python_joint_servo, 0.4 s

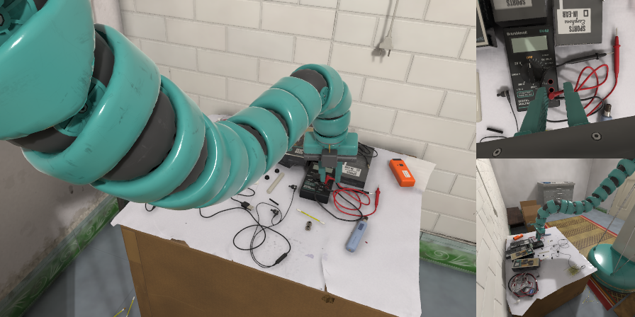R joints 24 14 -8 15 -15 -30 -25, 720 -346 61, 21 -11 -97, 13 -98 14, 22. Torso joints 429. Camera -24 -399 627, 75 29 -59, 37 -93 2
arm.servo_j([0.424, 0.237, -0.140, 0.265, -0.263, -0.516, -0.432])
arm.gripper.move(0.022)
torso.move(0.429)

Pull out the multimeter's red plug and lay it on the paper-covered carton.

arm.servo_j([0.551, 0.299, -0.138, 0.169, -0.120, -0.464, -0.367])
arm.gripper.move(0.000)
